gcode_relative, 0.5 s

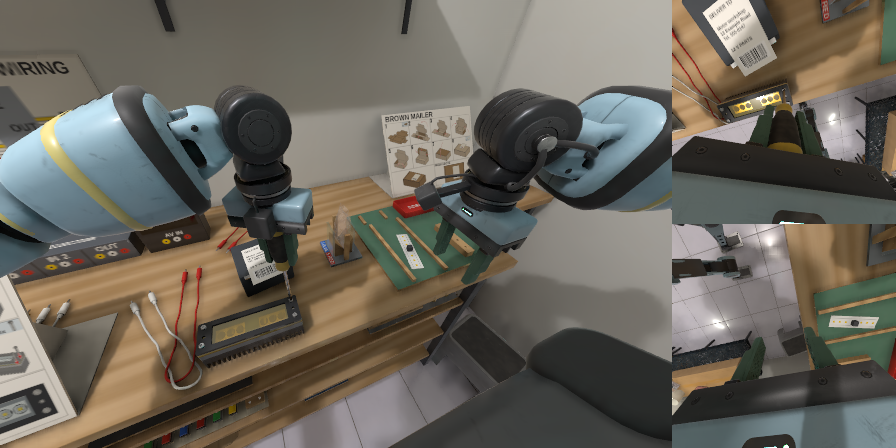R 354 -302 191, 0 0 -100, 100 -1 0, 55. L 467 -38 193, -1 0 -100, -51 -86 0, 29. Base. Head -21 39. Camera 193 -31 472, 72 -28 -63, -36 -93 0

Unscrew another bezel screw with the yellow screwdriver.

T2 G91 G1 X0.4 Y2.6 Z0.1 A-0.1 B0.1 C60.9 S0.0
